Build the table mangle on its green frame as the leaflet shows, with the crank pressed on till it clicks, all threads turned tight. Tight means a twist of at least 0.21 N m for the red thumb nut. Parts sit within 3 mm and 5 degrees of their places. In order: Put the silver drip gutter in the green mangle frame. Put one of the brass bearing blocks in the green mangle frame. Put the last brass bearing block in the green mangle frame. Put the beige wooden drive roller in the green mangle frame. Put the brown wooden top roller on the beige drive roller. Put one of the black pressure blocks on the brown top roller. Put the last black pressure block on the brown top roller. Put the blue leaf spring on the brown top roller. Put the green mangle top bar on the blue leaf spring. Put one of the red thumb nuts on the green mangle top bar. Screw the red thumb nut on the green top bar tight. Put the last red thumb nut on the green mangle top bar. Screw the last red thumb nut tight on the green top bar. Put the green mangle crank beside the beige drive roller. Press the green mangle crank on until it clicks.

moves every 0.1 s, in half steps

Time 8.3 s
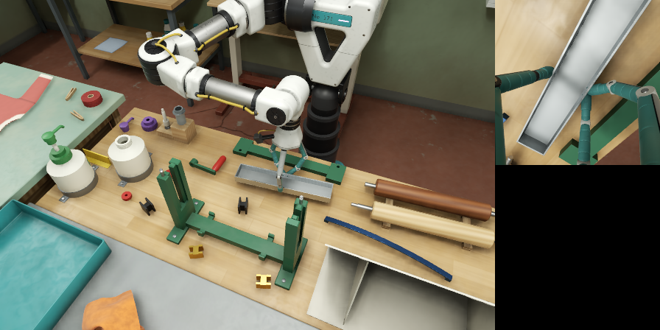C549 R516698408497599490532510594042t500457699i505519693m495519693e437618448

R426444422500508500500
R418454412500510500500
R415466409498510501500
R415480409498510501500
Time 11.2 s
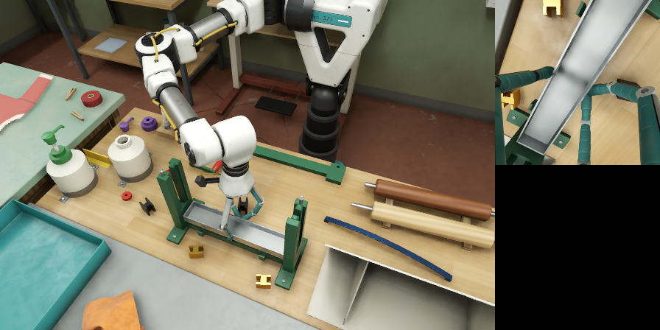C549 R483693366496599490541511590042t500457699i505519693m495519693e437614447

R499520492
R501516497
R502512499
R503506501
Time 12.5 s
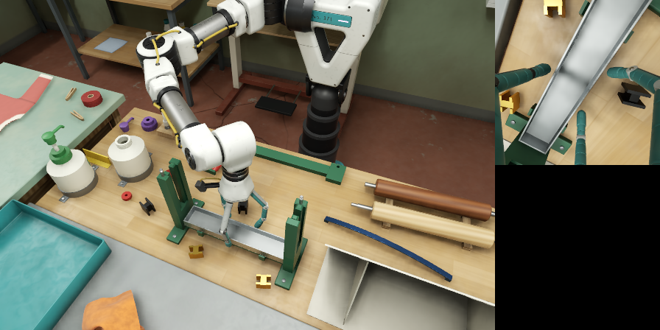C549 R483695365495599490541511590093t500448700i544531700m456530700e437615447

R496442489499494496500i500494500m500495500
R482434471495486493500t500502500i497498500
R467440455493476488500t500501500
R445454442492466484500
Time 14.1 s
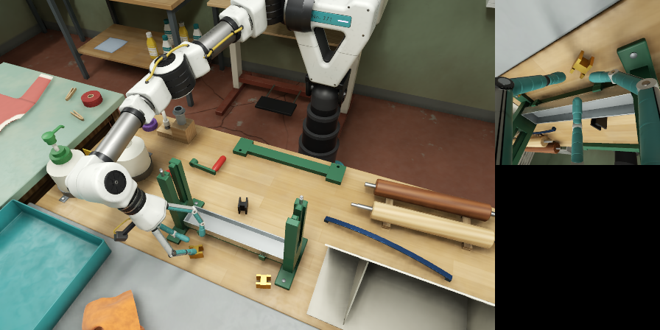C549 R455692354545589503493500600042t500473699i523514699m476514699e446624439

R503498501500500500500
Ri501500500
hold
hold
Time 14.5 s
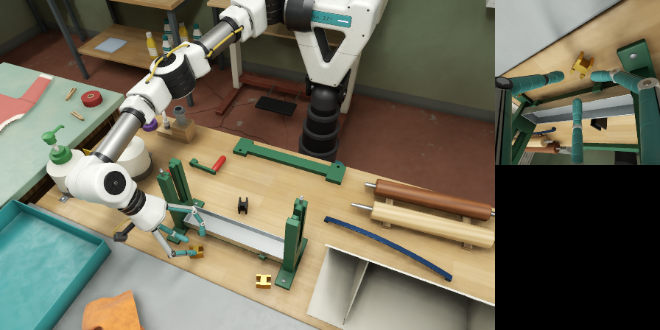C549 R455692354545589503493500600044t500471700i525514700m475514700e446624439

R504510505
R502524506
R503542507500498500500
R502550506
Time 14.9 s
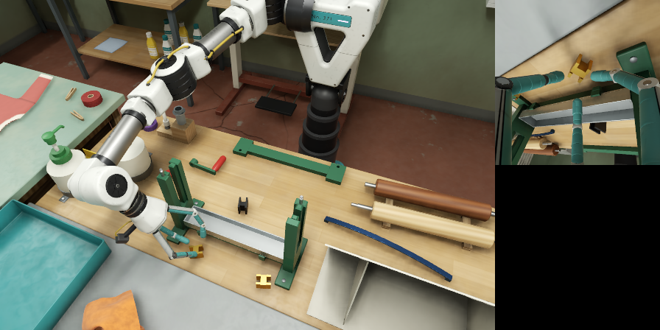C549 R455696355545589504493500600045t500471700i525514700m475514700e447625439

R503544503
R503532503t500503500i497499500m503499500
R503518503t500508500i493496500m508496500
R503508503t500512500i490494500m511494500
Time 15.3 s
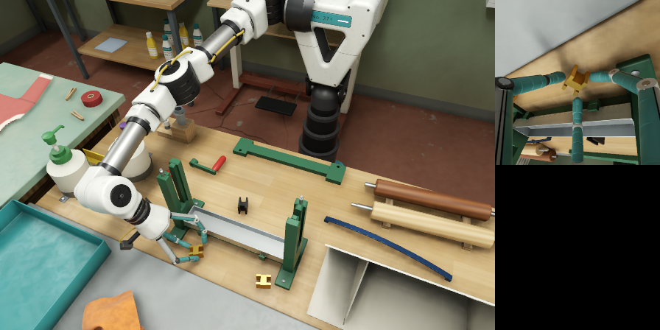C549 R455702355546589504492500600041t500473700i523514700m477514700e448628438

Rt500503499i497498499m504498499
Rt500513495i485490494m514490494
Rt500524491i473482487m526482487
Rt500530488i468478484m531478484
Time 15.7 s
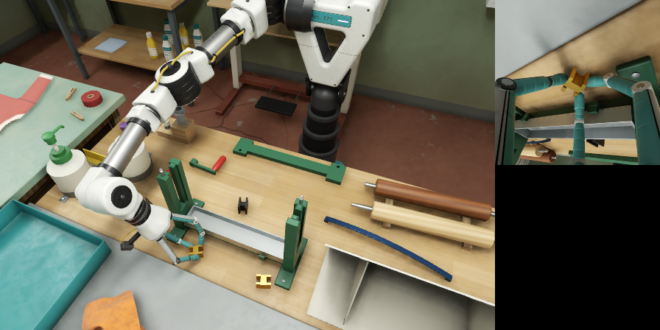C549 R455703355545589504492500600020t500478699i509510696m491511697e449629438

Rt500531488i480479489m521478488
Ri488479491m513478491
Rt500529489i489477491m512477491
Rm511476491
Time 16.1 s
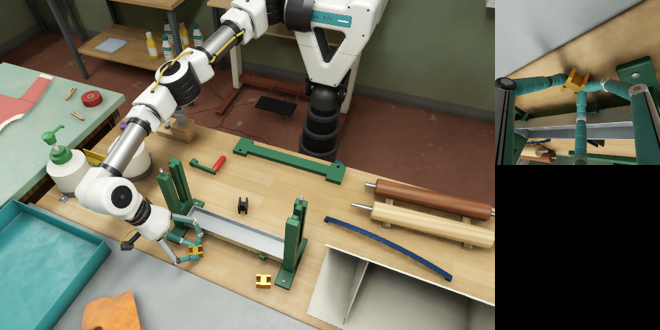C549 R455703355545589504492500600016t500478698i505510695m496510695e449629438

R504494505i490477492m510476491
Ri491477492m509476492
Ri492477493m508476492
Ri493477493m507476492
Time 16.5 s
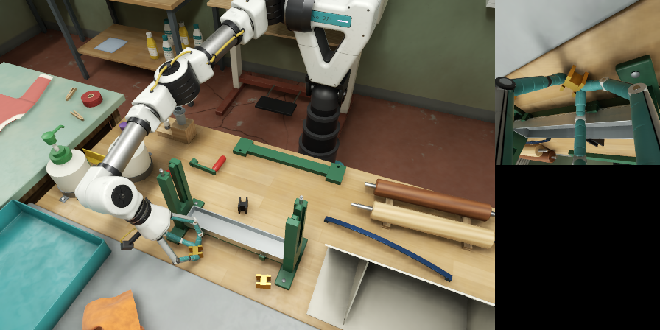C549 R455703355545589504492500600015t500476698i505508695m496508695e448629438

Rt500532488i494477493m506476492
Ri495477493m505476493
hold
R503492503i497476494m503475493
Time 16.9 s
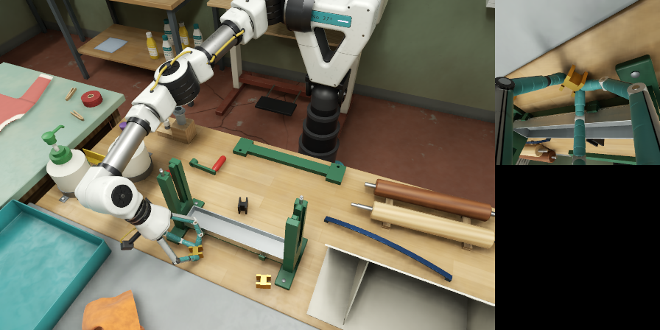C549 R455703355545589504492500600015t500475699i505507695m495507695e448629438

R503482503
R503458503501508504500i498476494m502475494
R501426504503516507500
R499394503506530510500
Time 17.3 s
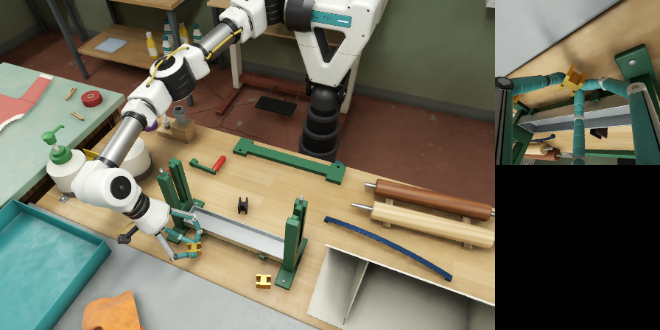C549 R455696355543590502497499600015t500474699i506506695m495506696e445626440

R497370503508542516500
R496356501511552517500
R496348501509556518500
R496346501508558516500
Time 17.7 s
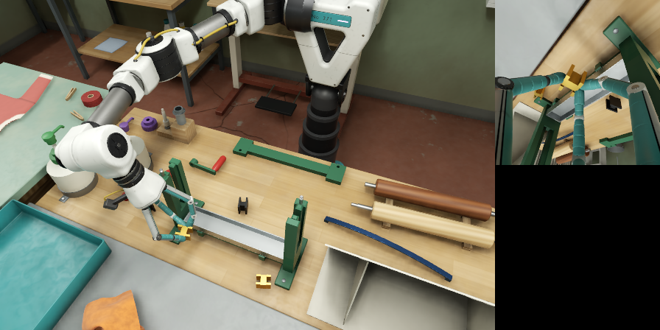C549 R453673354534594496526495596015t500474699i506506695m495506696e438615446

R496346501507560517500
R496346501506560515500
R496348501506560515500t500535487i499477494
R498348501503560514500
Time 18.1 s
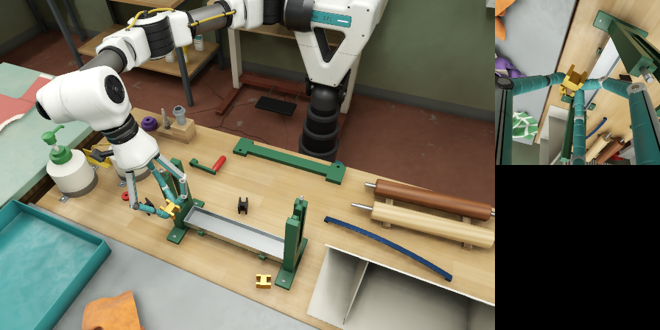C549 R451651354525596490554495584015t500474699i506506695m495506696e436601449

R497348499501562513500
R496348501498562512500
R496348501497562510500
R494358513496562510500
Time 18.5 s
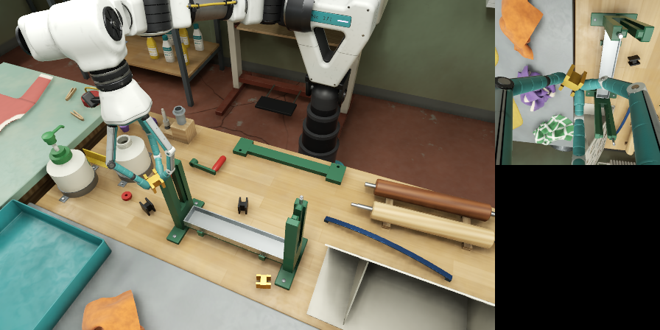C549 R449627353513598483580499560015t500475699i506506695m495506696e438587450

R489374532493562509500e500428532
R485406564490564508500e471446567
R476440598490564506500e444474604
R478482614487564505500
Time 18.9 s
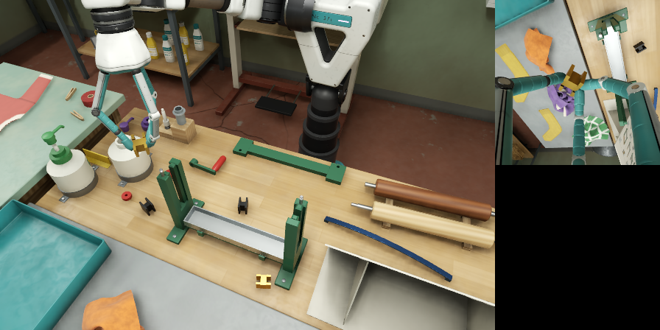C549 R445609363499597475597507523015t500475699i506506695m495506696e435577459

R484524612486564503500
R499564589484564502500t500535486m501477494
R517598560483562500500
R528622534482560498500
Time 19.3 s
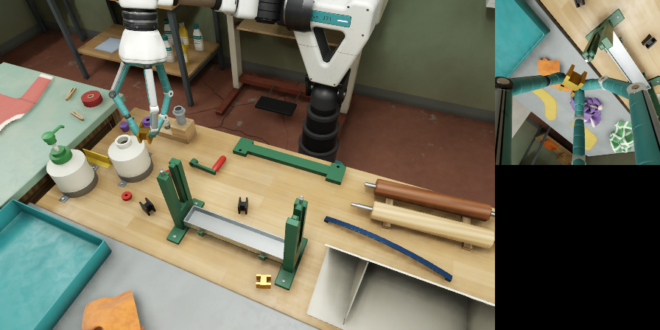C549 R443617376488594468599509490015t500475698i506506695m495506696e425581477

R538632519480556499500
R535618512482550498500
R530592510484538498500
R520558507490524497500
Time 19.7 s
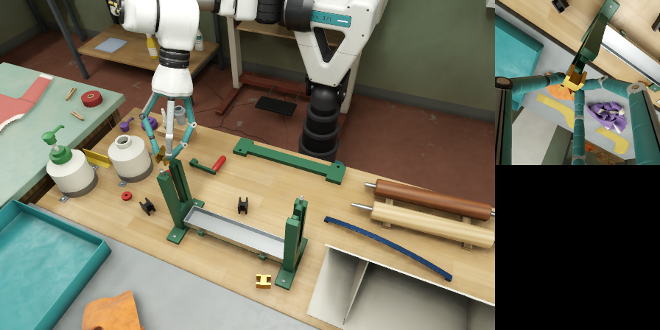C549 R448639379478590463591505459015t500475698i506506695m495506696e421589481

R510530504495512498500
R505510502
R504502500500502500500
hold
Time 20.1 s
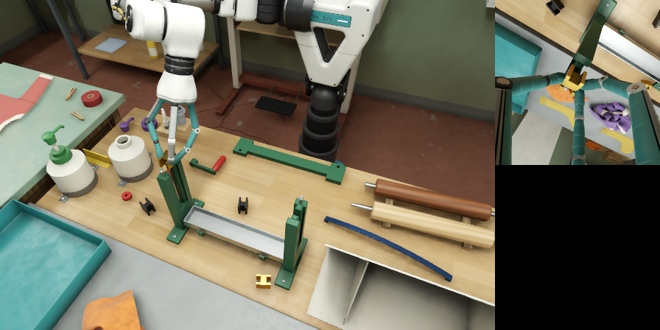C549 R448642379477590462590504456015t500475698i506506695m495506696e421591482

Rt500536486i500478495
R503496501
R501498502
R498502501497500499500
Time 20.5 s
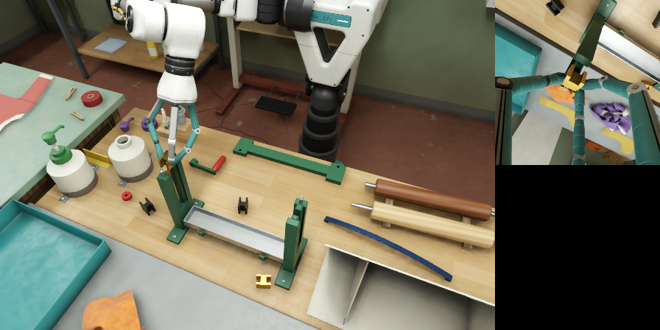C549 R448642379477590463590504456015t500475698i506506696m495507696e421591482

R497508499497500497500
R497514497496498495500
R499520496497498497500e493512516
R501526497e494510513
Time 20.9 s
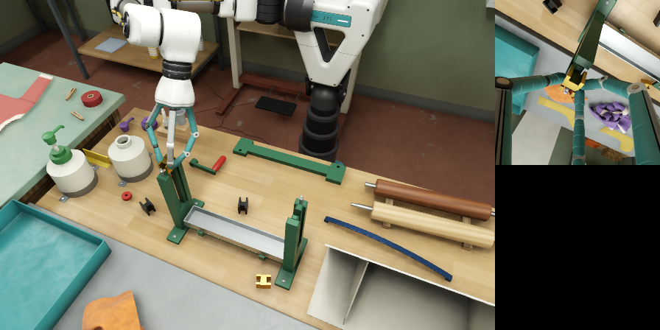C549 R447645378480590461590502456015t500475698i506506696m495507696e420593483

R503540501
R503556501
R503574501
R503586501
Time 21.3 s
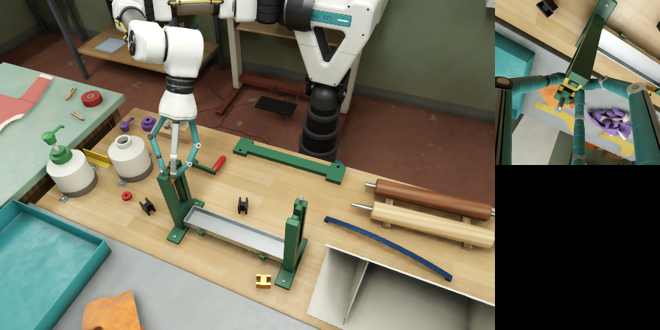C549 R447655378479590461590501456015t500475698i506506696m495507696e419595484

R503592503
R505594502
R504594500e495538504
R503592501e499534498
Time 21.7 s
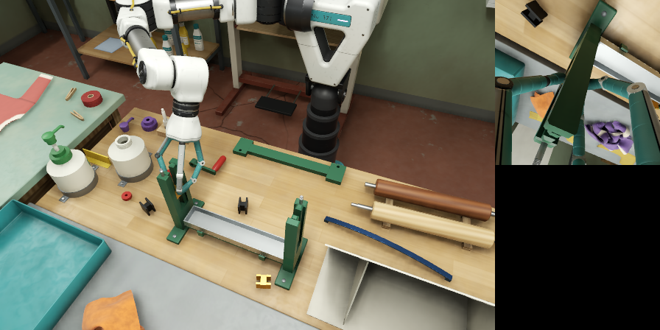C549 R447671378479590461590502456015t500475698i506507696m495507696e419602484

R503578501
R503558503
R503538503
R503522501
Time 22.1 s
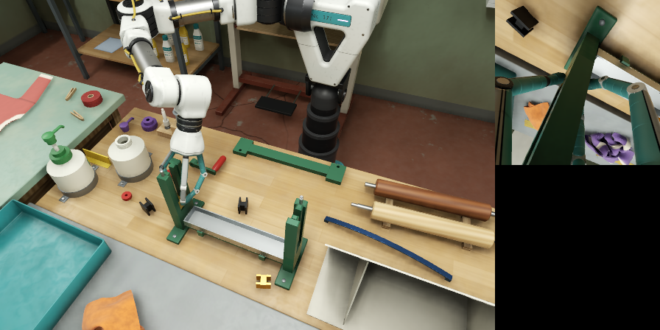C549 R447681378479590461590501456015t500475698i506506696m495507696e419606484

hold
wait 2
Rt500518495i497493498m503492498
R503496501t500501500i500500501m501500500
R503486501t500499500i501500500m499500500
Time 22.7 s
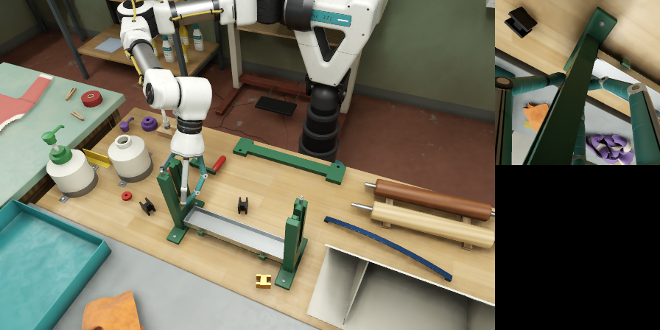C549 R447682378479590461590501456017t500475698i506508696m495508696e419607484

R503472501t500498500i502500500m498500500
R503444501t500498500i503500500m497500500
R504418500t500498500
R504400500t500491501i514506502m486506502e500460506
